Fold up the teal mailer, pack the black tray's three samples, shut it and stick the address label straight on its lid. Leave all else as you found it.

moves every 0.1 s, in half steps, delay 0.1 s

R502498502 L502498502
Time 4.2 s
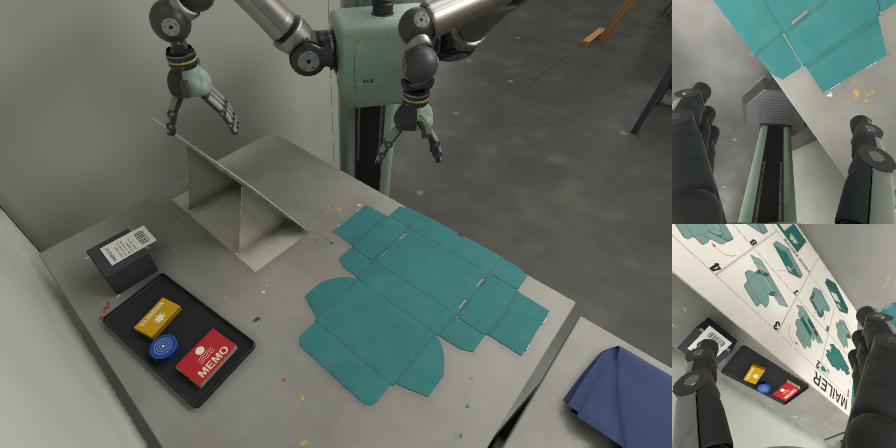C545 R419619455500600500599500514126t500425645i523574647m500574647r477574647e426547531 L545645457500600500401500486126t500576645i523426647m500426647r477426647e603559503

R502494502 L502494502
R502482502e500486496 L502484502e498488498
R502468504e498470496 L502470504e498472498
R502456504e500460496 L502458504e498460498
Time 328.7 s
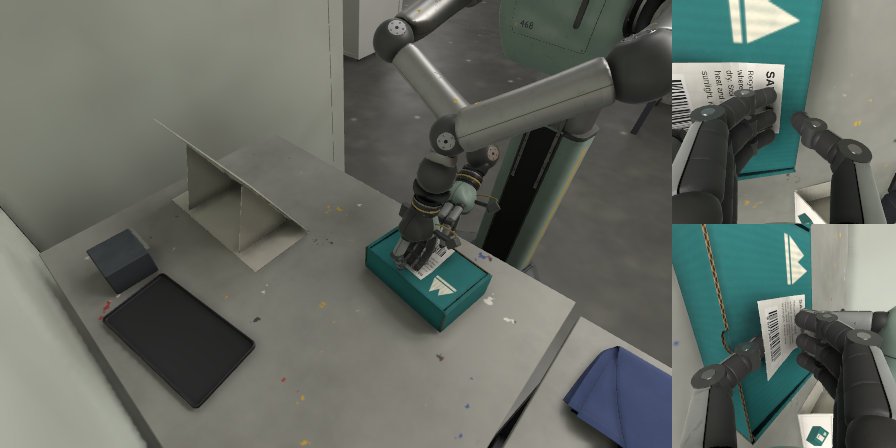C545 R558668405452557433452419466025t500477647i523519647m500519647r477519647e534588499 L537671390484598487423479440013t500516645i523484647m500484647r477484647e610560389

R521494521502498498500t500501498 Li500495503m500495502r500496502
R515494519t500502499 Li500496502r500497501
R507496512 Li500497502m500497501r500498501
R504498506
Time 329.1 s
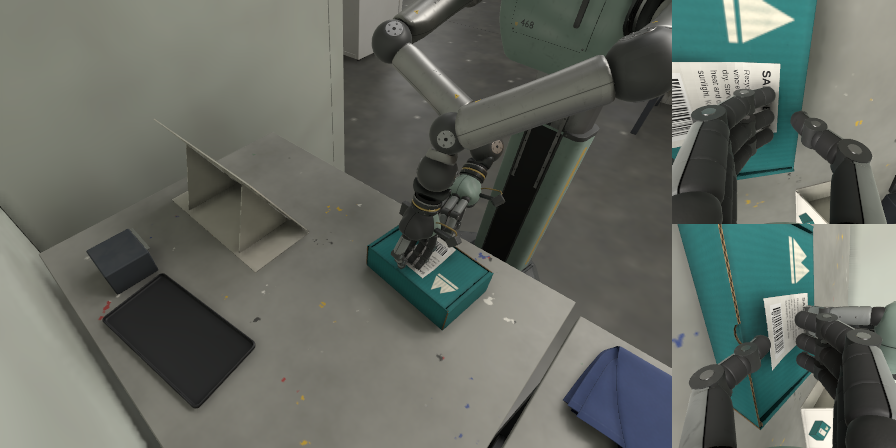C545 R562666410453558433452420465024t500478645i523519647m500519647r477519647e534590501 L537671391484598487423479439015t500516645i523483648m500483647r477483648e610560390

Li500497502m500497501r500498501
Li500498502m500498501r500499501
hold
Li500498501m500498501
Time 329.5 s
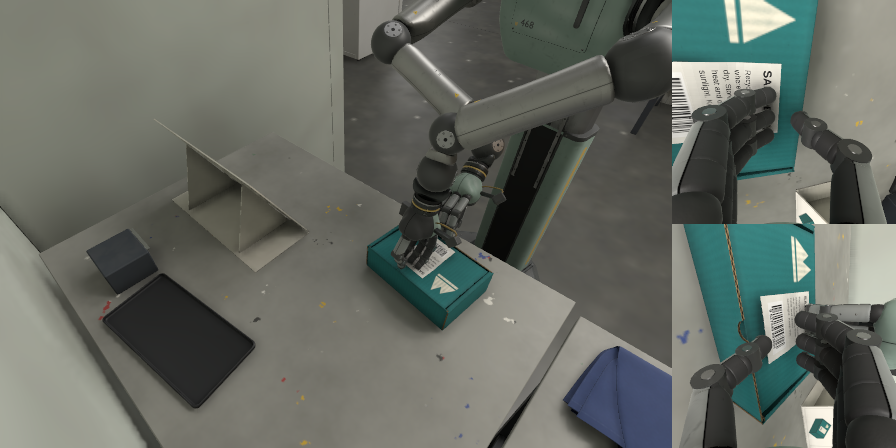C545 R562666410453558433452420465023t500479645i523519647m500519647r477519647e533591502 L537671391484598487423480439014t500516645i523484647m500484647r477484647e610560390

hold
R500500498 Lm500498501r500499500
R498502498
Li500498501
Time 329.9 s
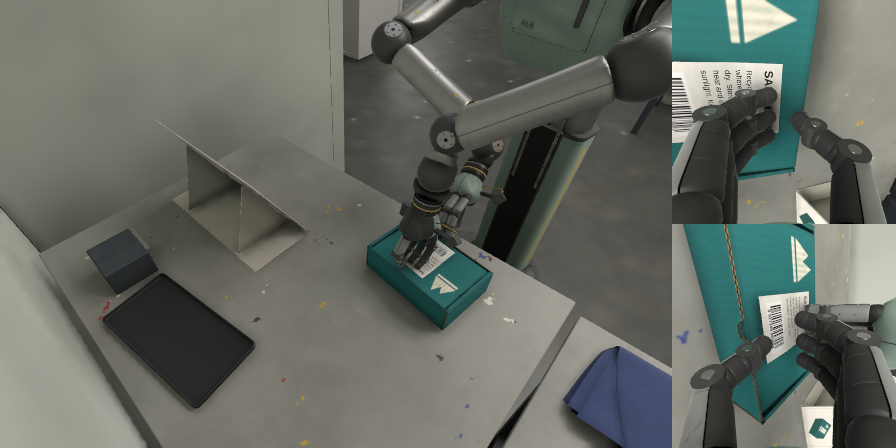C545 R562666410453558433452420465023t500479645i523519647m500519647r477519647e533591502 L537671391484598487423480439013t500516645i523485647m500485647r477485647e610560389

hold
hold
Li500498502
R489496513500496498500 Lm500498501
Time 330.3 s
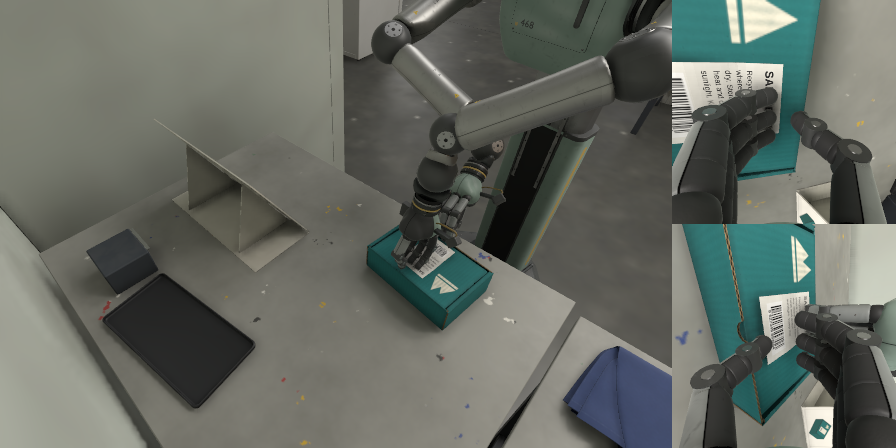C545 R562666410453558433452420465023t500479645i523519647m500519647r477519647e533591502 L537671391485598487423480439013t500516645i523485647m500485647r477485647e610560389

R468492538502492498500 Lr500499501
R449490553506482498500e451422545
R441490555510472499500e449408557
R444492541516462501500e454422568
